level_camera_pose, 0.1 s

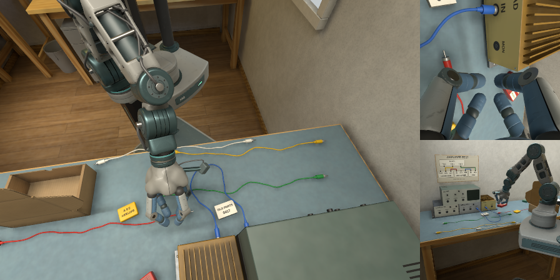R -106 553 104, 6 78 -62, -66 -44 -61, 25, tips 0 -22 158, 22 0 157, 0 22 157, -22 0 157. Base. Camera 664, -1 85 53, 100 1 0
R474638276506578438434456439025t500500500i500500500m500500500r500500500 B500500500

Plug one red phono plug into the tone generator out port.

R461641273503587451433465435026i501500500m500501500
